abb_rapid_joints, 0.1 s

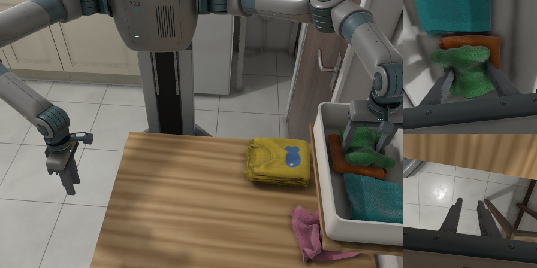R joints 101 38 -116 99 90 -67 -26, 649 -225 137, 10 0 -99, 99 -6 10, 35. L joints 116 46 -123 44 110 -100 -10, 670 601 356, -12 3 -99, -7 -100 -3, 78. Torso joints 725. Base. Camera 1388 198 1184, -68 -2 -74, -2 100 -1
T_ROB_R: MoveAbsJ [100.7,37.5,-116.2,98.8,90.1,-66.5,-25.9], vmax, fine, tool0;
T_ROB_R: g_MoveTo 35.2;
T_ROB_L: MoveAbsJ [116.1,45.7,-123.4,44.3,109.7,-99.5,-10.4], vmax, fine, tool0;
T_ROB_L: g_MoveTo 77.8;
Set_torso [724.7];
Set_base [0.0,0.0,0.0];

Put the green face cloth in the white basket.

T_ROB_L: MoveAbsJ [115.8,45.8,-123.4,44.5,110.1,-99.2,-10.3], vmax, fine, tool0;
T_ROB_L: g_MoveTo 78.0;
